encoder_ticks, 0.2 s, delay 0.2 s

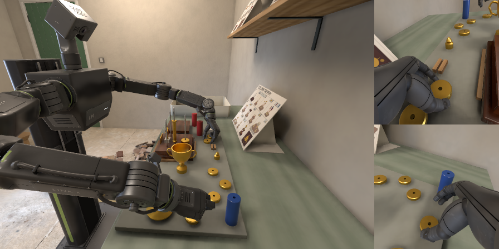R joints 98 73 -117 88 123 -30 3, 560 -367 74, 0 50 -87, 100 -1 0, 58, tips 12 4 104, 20 74 106, 6 74 105, -9 34 56, -18 33 50. L joints 76 26 -89 47 130 -58 -32, 625 99 27, -36 -35 -87, -70 71 0, 23, tips 13 -14 104, 13 -63 105, 5 -37 59, -8 -34 53, -18 -33 48. Torso joints 672. Base. Camera 567 -709 440, -6 93 -37, 100 6 0
3162,2884,722,3044,3445,1707,2088,58,12,4,104,20,74,106,6,74,105,-9,34,56,-18,33,50,2912,2339,1030,2580,3532,1390,1682,23,13,-14,104,13,-63,105,5,-37,59,-8,-34,53,-18,-33,48,672,0,0,2048

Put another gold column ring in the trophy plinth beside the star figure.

3163,2884,722,3044,3445,1707,2088,57,13,4,104,20,74,105,6,75,105,-9,34,55,-17,33,49,2923,2349,1026,2602,3530,1392,1698,8,13,-21,104,14,-57,105,5,-37,56,-8,-34,51,-18,-33,46,672,0,0,2048
